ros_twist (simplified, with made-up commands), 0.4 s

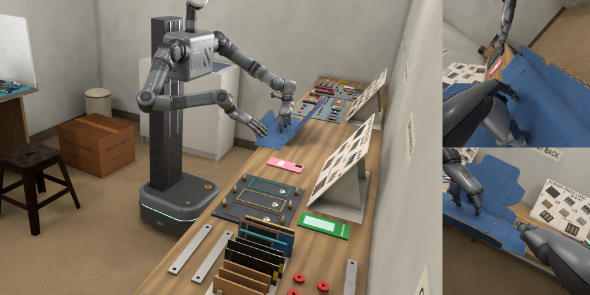R 533 -217 862, 7 24 -97, 99 7 9, 28, tips 58 103 74, 33 143 96, 6 153 101, -22 144 97. L 640 26 840, 21 3 -98, -21 98 -2, 43, tips 18 -6 124, 27 -87 124, 6 -44 73, -13 -41 65. Base. Camera 1229 -1763 1574, -43 80 -43, 86 50 7

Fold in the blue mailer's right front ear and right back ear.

right_twist: {linear: {x: 0.096, y: 0.032, z: 0.058}, angular: {x: 0.40, y: 0.05, z: -0.36}}
right_gripper: {position: 0.029}
right_thumb: {thumb_x: 0.000, thumb_y: 0.000, thumb_z: 0.000}
right_index: {index_x: 0.000, index_y: 0.000, index_z: 0.000}
right_middle: {middle_x: 0.000, middle_y: 0.000, middle_z: 0.000}
right_ring: {ring_x: 0.000, ring_y: 0.000, ring_z: 0.000}
left_twist: {linear: {x: 0.000, y: 0.000, z: 0.000}, angular: {x: 0.00, y: 0.00, z: 0.00}}
left_gripper: {position: 0.044}
left_thumb: {thumb_x: 0.000, thumb_y: 0.000, thumb_z: 0.000}
left_index: {index_x: 0.000, index_y: 0.000, index_z: 0.000}
left_middle: {middle_x: 0.000, middle_y: 0.000, middle_z: 0.000}
left_ring: {ring_x: 0.000, ring_y: 0.000, ring_z: 0.000}
cmd_vel: {linear: {x: 0.000, y: 0.000}, angular: {z: 0.000}}
